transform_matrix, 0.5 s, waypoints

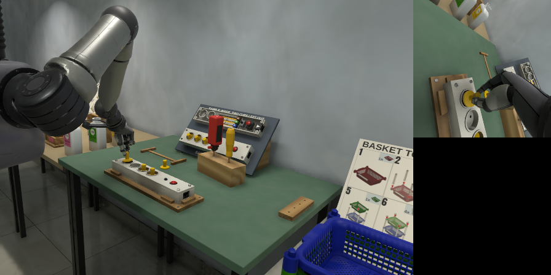R 494 42 90, 6 -14 -99, 97 25 2, 3, tips 13 29 104, 13 52 105, 6 38 53, -8 36 47. Base. Camera -307 -666 433, 87 42 -26, 45 -89 5
matrix: -0.249 0.967 0.060 0.494 0.957 0.255 -0.138 0.042 -0.149 0.023 -0.989 0.090; gripper: 0.003; thumb: 0.013 0.029 0.104; index: 0.013 0.052 0.105; middle: 0.006 0.038 0.053; ring: -0.008 0.036 0.047
base: 0.000 0.000 0.000

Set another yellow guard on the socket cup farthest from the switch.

matrix: -0.248 0.966 0.067 0.493 0.961 0.254 -0.105 0.045 -0.118 0.038 -0.992 0.083; gripper: 0.000; thumb: 0.014 0.041 0.100; index: 0.015 0.040 0.101; middle: 0.005 0.038 0.053; ring: -0.008 0.035 0.047
